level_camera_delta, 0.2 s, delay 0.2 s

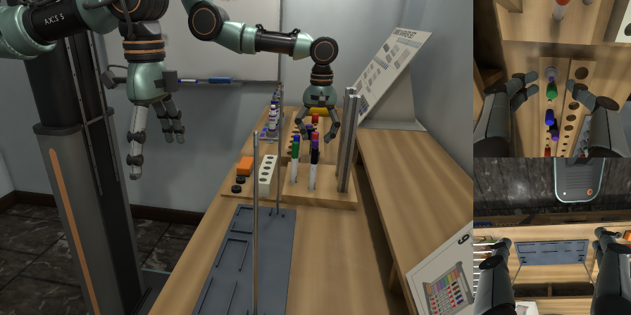R -138 204 491, 0 100 0, 22 0 97, 126, tips 0 -75 146, 12 74 147, -12 74 147. L 222 315 849, -1 100 0, -97 -1 23, 43, tips 0 30 146, 12 -30 146, -12 -29 146. Base. Camera 1201, -1 41 91, 100 2 0

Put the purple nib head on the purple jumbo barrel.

R500500500 L500544501500500500485t500491500i500507500m500508500 B500500500
